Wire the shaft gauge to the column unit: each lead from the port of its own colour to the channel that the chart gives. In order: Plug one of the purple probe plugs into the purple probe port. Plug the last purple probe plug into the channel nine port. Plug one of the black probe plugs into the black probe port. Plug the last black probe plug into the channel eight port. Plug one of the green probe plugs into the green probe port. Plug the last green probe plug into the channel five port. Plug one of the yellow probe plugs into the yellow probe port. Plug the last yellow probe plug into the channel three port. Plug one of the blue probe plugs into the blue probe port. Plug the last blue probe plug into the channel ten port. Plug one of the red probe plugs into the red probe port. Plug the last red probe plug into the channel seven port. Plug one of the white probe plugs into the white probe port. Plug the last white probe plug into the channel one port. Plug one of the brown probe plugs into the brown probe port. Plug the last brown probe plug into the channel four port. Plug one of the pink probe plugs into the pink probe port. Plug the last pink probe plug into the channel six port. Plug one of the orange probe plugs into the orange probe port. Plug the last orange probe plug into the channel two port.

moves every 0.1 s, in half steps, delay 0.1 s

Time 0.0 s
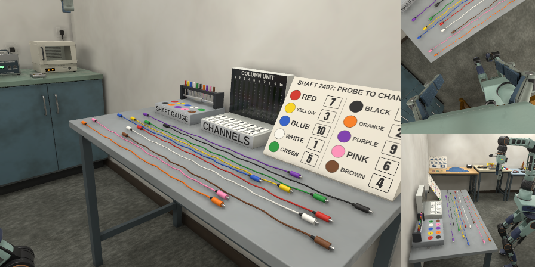C519 R401495490500600500542500409138e350434420

hold
B504500503
B515499512
B530498525
B543497535
B552497542
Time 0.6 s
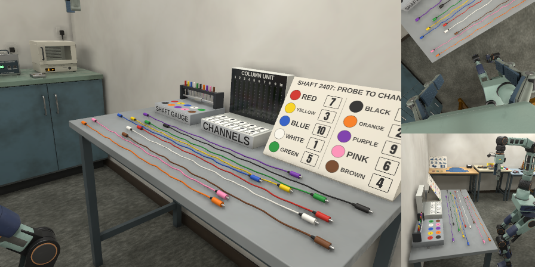C519 R405495497501600501547500412138e356434422

B557497547
B559497550
B557497547
B550498541
B539498533
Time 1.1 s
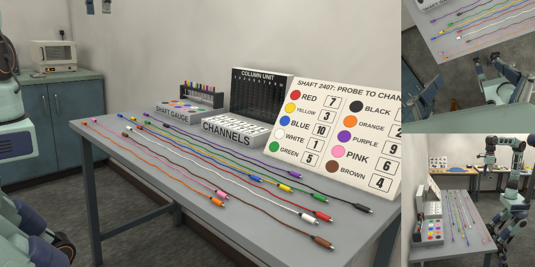C519 R416495520500600500562500421138e380434438

B526499523
B511499510
hold
hold
hold
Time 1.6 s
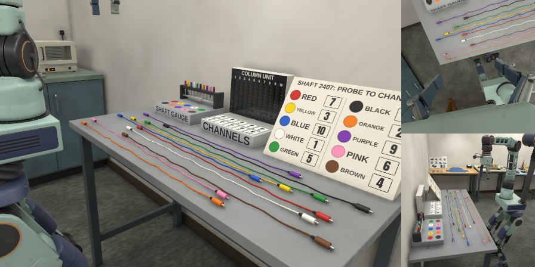C519 R418495528500600500566500425138e389434446

hold
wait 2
R500506500
R500518500e500518500
R500530500e500534500
R500542500e500542500
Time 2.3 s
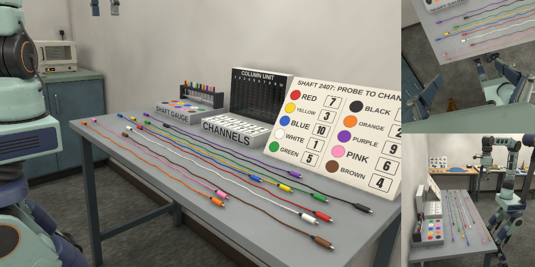C519 R418497528500600501566500425138e389435446

R500550500e500540500
R500550500e500540500
R500542500e500540500
R500538500e500540500
R500538500e500540500
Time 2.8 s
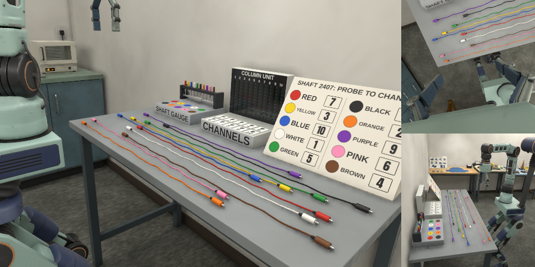C519 R418510528500600500566500425138e389446446

R500538500e500540500
R500538500e500540500
R500540500e500542500
R502542500e500542500
R502542500e500542500
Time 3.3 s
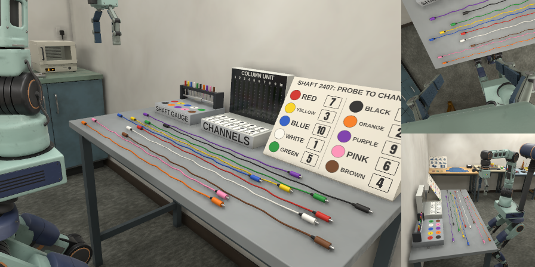C519 R418521528500600501566500425138e388458446

R500536500e500542500
R500522500e500536502
R500508500e500520502
hold
hold
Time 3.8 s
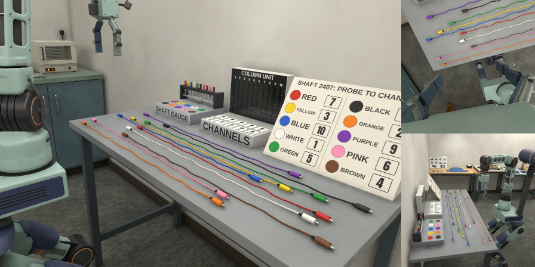C519 R418528528500600501566500425138e388467446

hold
hold
R509512513500502502460
R520526530500506504460
R532540547501518512460
R538546555502530520460
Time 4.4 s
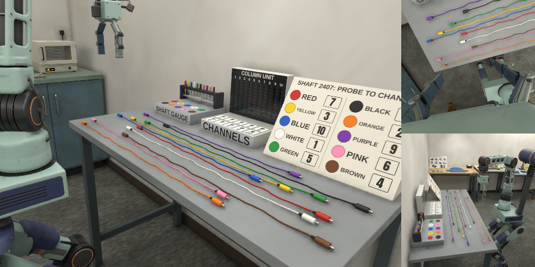C519 R420531531499600500564501423131e389468450

R542546555502538524460
R538542549502542526460
R535538545504544528460
R533538543504544528460
R533540545504544526463
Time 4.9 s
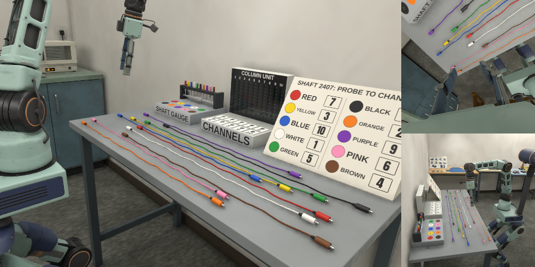C519 R430542545476597506532514406061e396475470

R533540545504542526500
R533538543504542528500
R533540543502544528500
R531540543502544526500
R531540543504542526500
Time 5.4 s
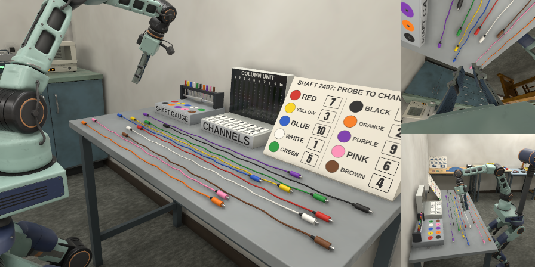C519 R439553557456587522487517402024e407484481

R531540543504542528500
R531540543504544528500
R527542542502544528500
R525546544502544526500
R524560554502540524500e522534526
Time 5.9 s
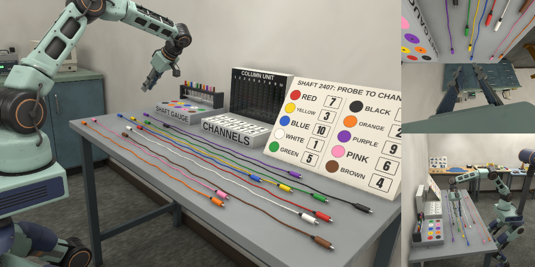C519 R447564569447573543445509417024e417492487

R523574562502534522500e523548536
R510576557503520512500
R497566544502508502500
R490544527
R491524513
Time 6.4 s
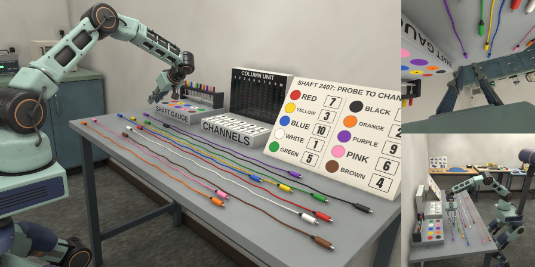C519 R451582584448564557426499433024e423503495

R494510504
hold
hold
hold
hold
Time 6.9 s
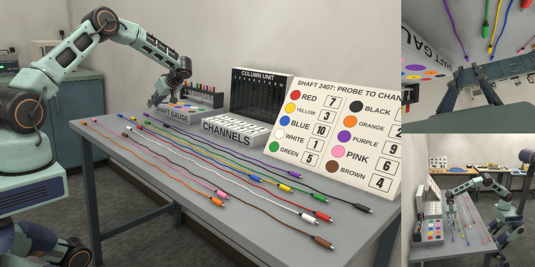C519 R449585585449565557426500433024e423504496

R495506508
R487516517
R478530530500502500500
R471538538
R471544536
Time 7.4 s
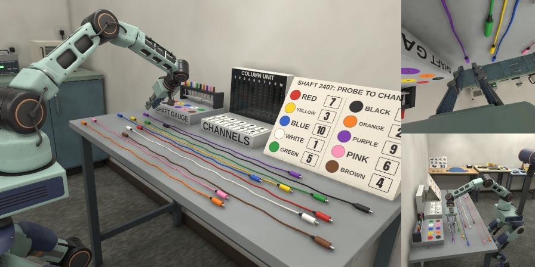C519 R446590590449564557425500434024e422506498

R476544530
R484534519
R493520507
R500508502
R500502500
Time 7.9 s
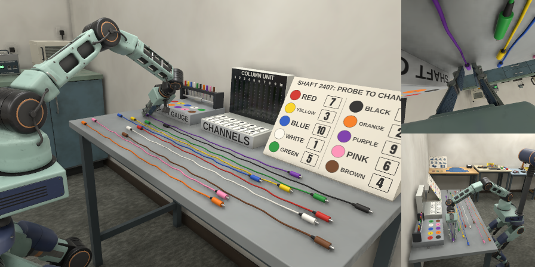C519 R441599596449565557425500434024e421512502

hold
R500500500500500500476
R500500500
hold
hold
hold
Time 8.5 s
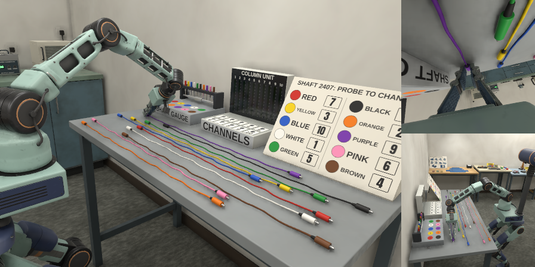C519 R441599596449565557425500434013e421512502

hold
hold
hold
R500480500
R500456500500498498500e486482495
R500428500499492488500
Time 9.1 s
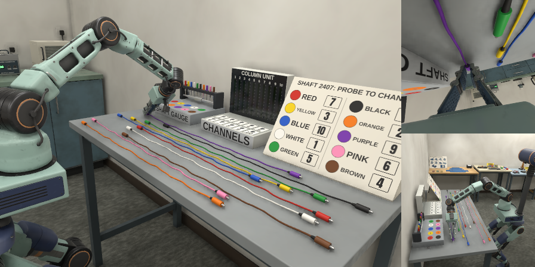C519 R441596596449565557425500434012e421511502

R498410504496486478500
R500418502493478467500
R502434502493474459500
R502444502493472457500
R504446502492472455500
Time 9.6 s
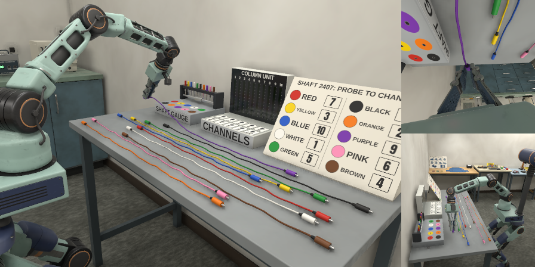C519 R442574596463582544443518420012e411502500

R510450503492472455500
R514452503492472455500
R520456502491472457500
R522460502491472457500
R530466500494472455500
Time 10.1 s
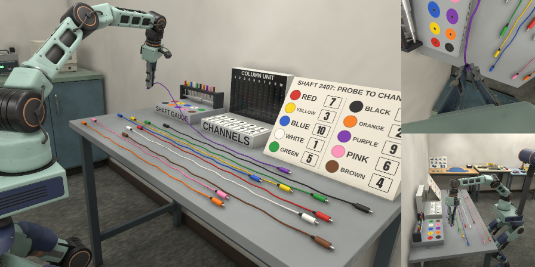C519 R446562596488594532473528408012e405502502

R536474501494472455500
R540482499491472457500
R544490500491472457500
R544496500494472455500
R546502498494474455500e450490500
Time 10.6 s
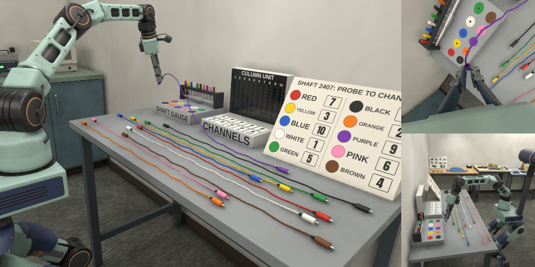C519 R456557596520594526511524404012e399503503

R544508498492474455500
R544514500492472455500
R546528500494472455500
R546546498493476457500
R534566497496482470500
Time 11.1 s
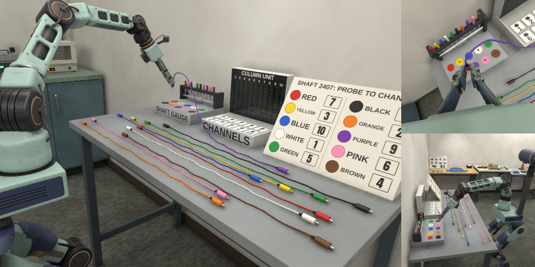C519 R469562596550581529543506410012e386500503

R518574497499492486500
R506556498500498496500
R500534500
hold
R500504498
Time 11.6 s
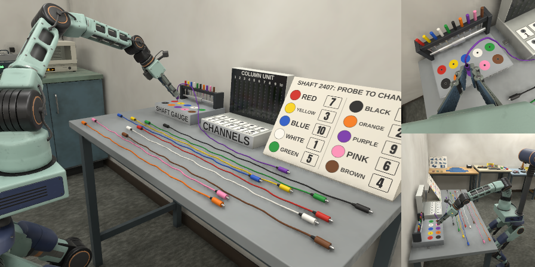C519 R472576596557576532548500413012e381504505

hold
hold
hold
R500510498
R500520496
R502524496
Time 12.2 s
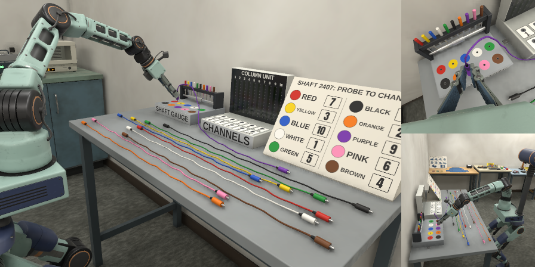C519 R472577595556576532548500412012e381504505

R500522496
R500518498
R500514500
R500514500
R500518500
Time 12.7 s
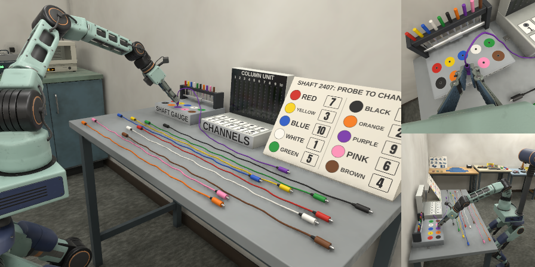C519 R473582595556576532548500412012e381505506

R500522500
R498530498498500502500
R496532498496500504500
R496534498
R496530498496500506500
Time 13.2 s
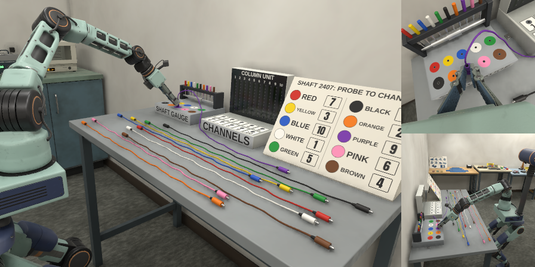C519 R473585595557575532548501413012e380507507

hold
hold
R496518498496500504500
R498508498
R498502498498500502500
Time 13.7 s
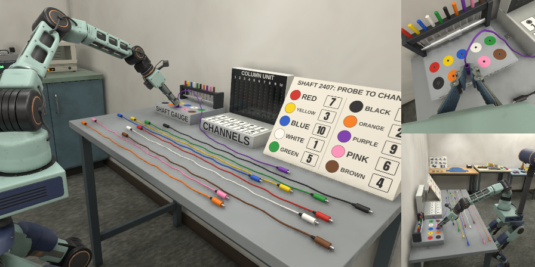C519 R473585595557575532549501413012e380507507

R498498498
R498496498
R498496498498500502512
hold
R498496500500500500500
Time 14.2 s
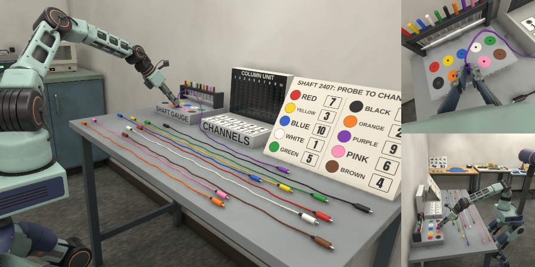C519 R473585595556576531549500413014e381506507

hold
R498498500
R491482493
R481460486
R473432466
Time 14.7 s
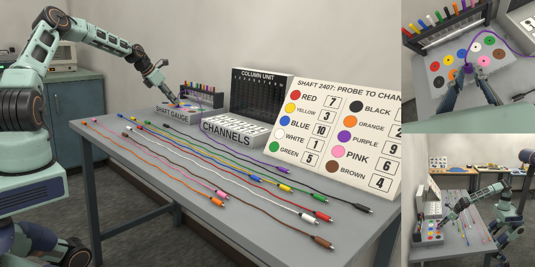C519 R472583594556576531549500413024e380505506

R472416446496498502500
R488416419486492503500
R512432399476484504500e514430429
R531452390467476505500e535442437
R541468393461470509500e550458450
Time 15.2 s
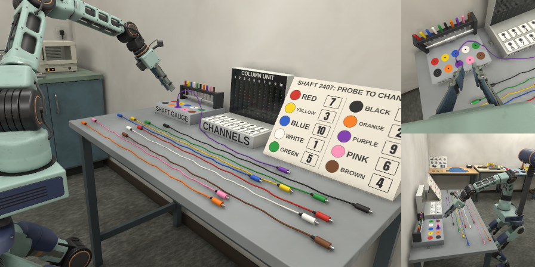C519 R469562574552581527557491418024e380485486

R548478398455468508500e555474464
R552486406455468508500e554488480
R555492410455468508500e551498494
R561496411455466508500e550504502
R563500415457468509500e547512510
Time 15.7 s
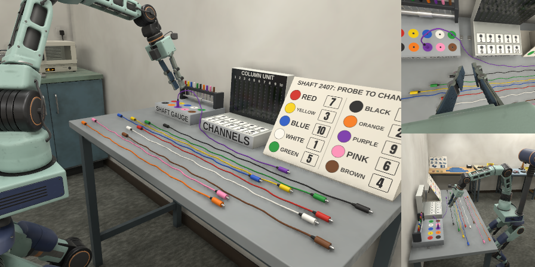C519 R482557547541591507580469448024e394481481

R565504415455468508500
R569508419455466506500
R570510423457466507500
R570512425457468507500
R572514425457468507500
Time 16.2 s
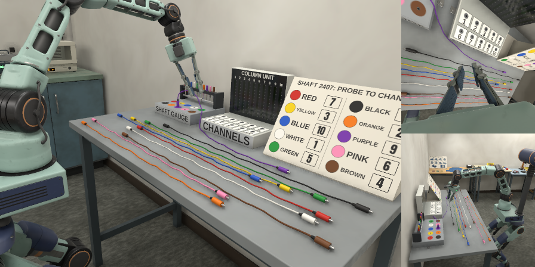C519 R499558527536592484592462487024e405485485

R572514425457466507500
R572514423457466507500
R570514425457468507500e535532517
R572514423457466507500e533530515
R572516423457466507500e531526511
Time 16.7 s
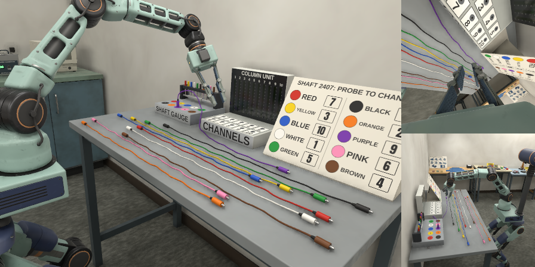C519 R519562506539583460591472530024e417494489

R572518421457468507500e530524506
R577528418461470505500e532526505
R579540416467472505500
R575558416476480504500
R568574425484488501500
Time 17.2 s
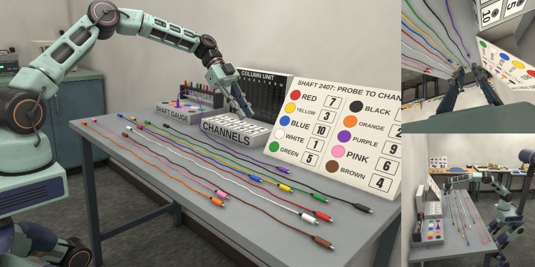C519 R542571482549567444577497563024e430503490

R553580442
R535574461
R522552478502498498500
R511530491
R502512496
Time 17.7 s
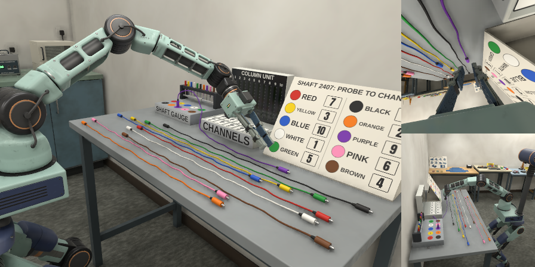C519 R553588470551564442575500566024e438511491

R500504498500500500500
R500500500
hold
hold
hold
R507504493
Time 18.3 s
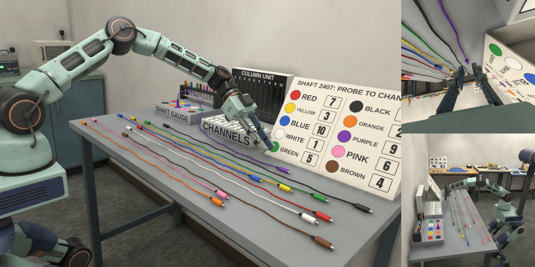C519 R553590469551564443575500567024e438512491

R514510481
R525520466
R532528456500502500500
R532536456
R527538466
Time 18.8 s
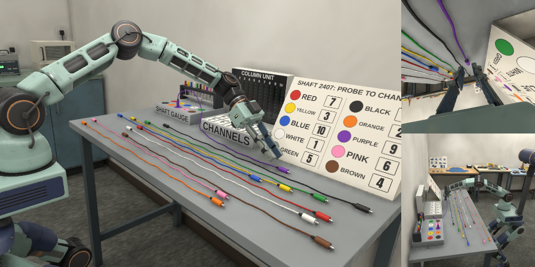C519 R559594461550564442575500566024e443515488

R518530481
R507520491
R502510496
hold
hold
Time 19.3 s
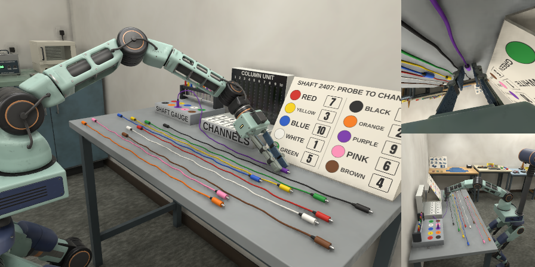C519 R562600458550564442575500566024e448519487

R500502500500500500476
hold
hold
hold
hold
hold
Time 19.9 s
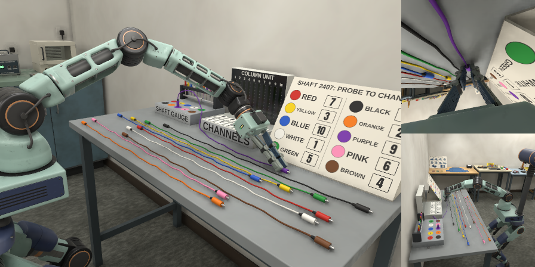C519 R562600458551564442575500566013e448519487

hold
hold
R496478504
R491452507e484474501
R487414515506504500500e477452490
R480392519514510501500e476438474
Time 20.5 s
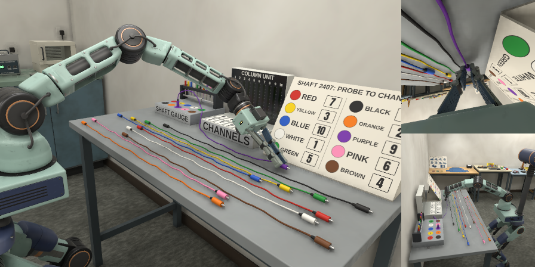C519 R561595458551564442575500566012e446517487

R476386522528518502500
R472402524542526503500
R470422528548530502500
R467434534548530502500
R461446539548530502500
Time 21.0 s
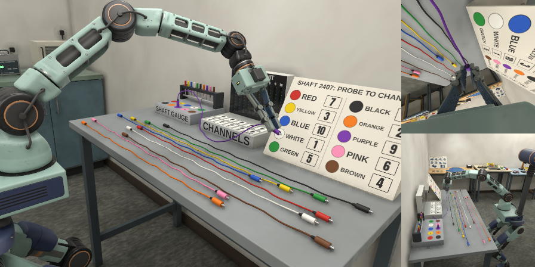C519 R555568465540580455586484549012e442500476

R456460543548530504500
R450470546550532504500
R448484550548530502500
R446492552548530502500
R447498556550530502500
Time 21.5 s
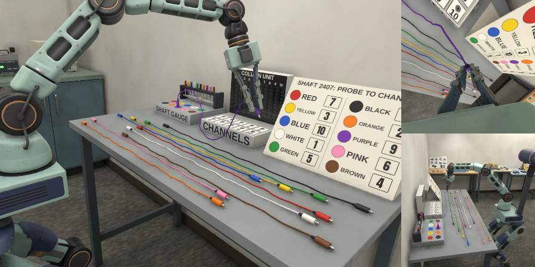C519 R542558477530594485595471512012e436489466

R457500559548530502500
R463502563548530504500
R477502568548530504500e475480484
R492502572548528502500e485486489
R508502575548528502500e497494490
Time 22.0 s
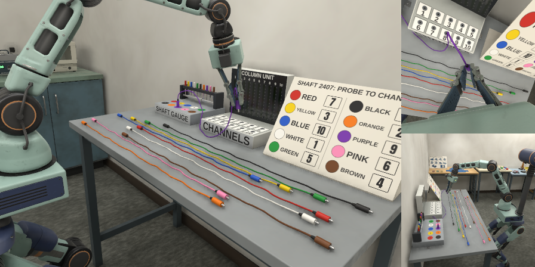C519 R531558494529593521593477472012e426480459

R524506572548530502500e511504491
R540526579546528502500e526518502
R546548582540524499500
R535572559524514498500
R518584528510506499500
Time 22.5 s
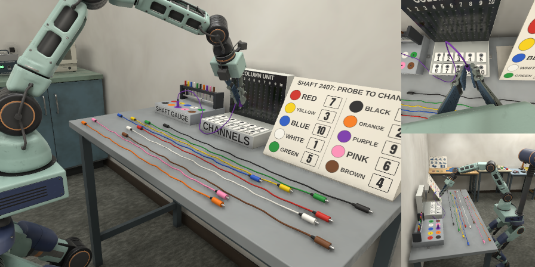C519 R538563515536579549582498443012e431483459

R505566508
R502540502
R500514500
R500506498
hold
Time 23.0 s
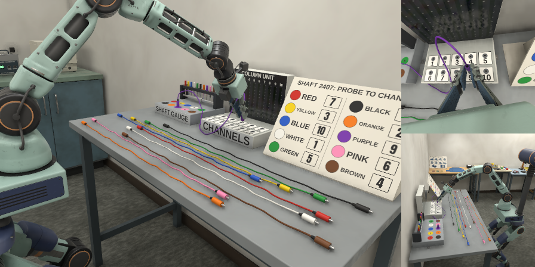C519 R540577519538577552580500441012e437487460

hold
hold
R498510496
R498522494
R498522496
R498516500
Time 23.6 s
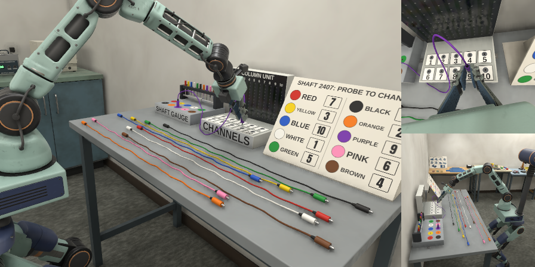C519 R540579518538577552580500441012e438488460

R500514500
R500516498
R500520498
R498530498498500502500
R498536496496500504500
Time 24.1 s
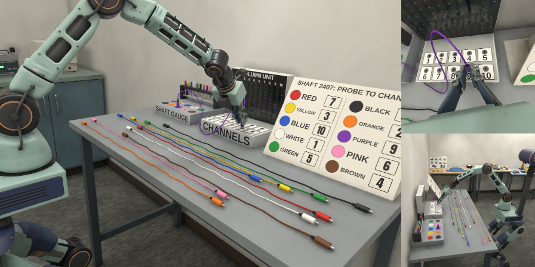C519 R540582518539576553581500441012e439488459

R498534496
R498534498494500506500
hold
hold
hold
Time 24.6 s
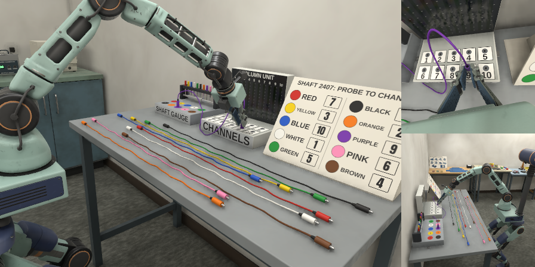C519 R540584518539576552581499441012e440489459

hold
R496530496
R496534496
hold
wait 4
R498522496496500506500
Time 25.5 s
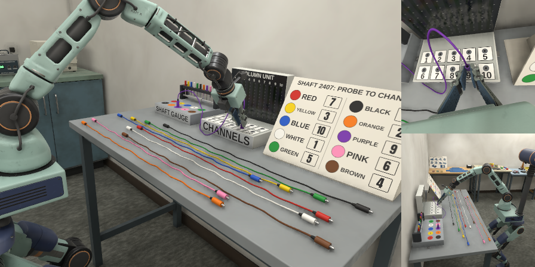C519 R540584518539576552580499441012e440489459

R498508498498500504500
R498502498
R498496498
hold
R498496498500500500511
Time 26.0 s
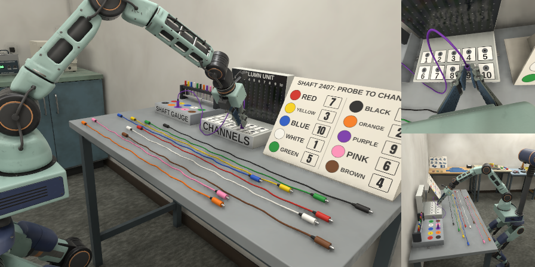C519 R540584518538577552580500441012e440489460

hold
hold
R500500500
R500498500
R495482492
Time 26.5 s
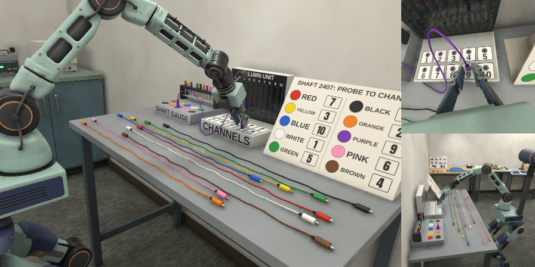C519 R540584518538577552580500441024e439489459

R485462483500500502500
R470436472499508512500
R459422467498518522500
R452428470499526534500
R453448480499532542500
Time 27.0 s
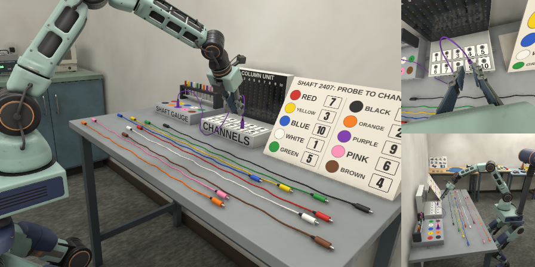C519 R532569512534581548574509434024e431482458

R455468490497534544500
R450478496497534544500
R448488502497532544500
R447494508497532544500e504512524
R447500516499534544500e508516527
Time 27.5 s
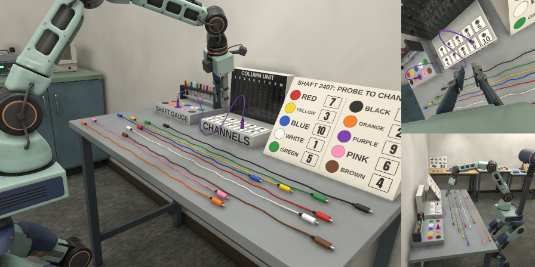C519 R519562510512591539542531415024e427481461

R448506522499534544500
R454510524499532542500
R456514529499532542500
R457516531499532544500
R461520535499532544500
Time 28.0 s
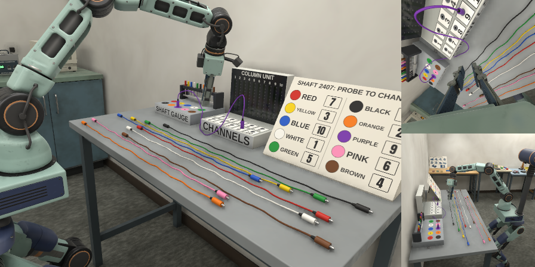C519 R505564516486592538498538407024e430486467

R463522535499532542500
R463522537499534542500
R465524537499534544500
R467526536499532542500
R467530536499534542500
